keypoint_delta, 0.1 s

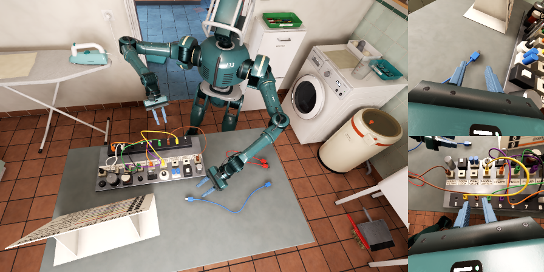R -167 779 618, 25 79 -55, -91 1 -41, 28. L 45 918 318, -71 58 -39, -48 1 88, 43. Base. Camera 968, 5 82 57, 100 -6 0

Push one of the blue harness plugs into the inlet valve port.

R500500500 L486507486501500502494500509 B500500500
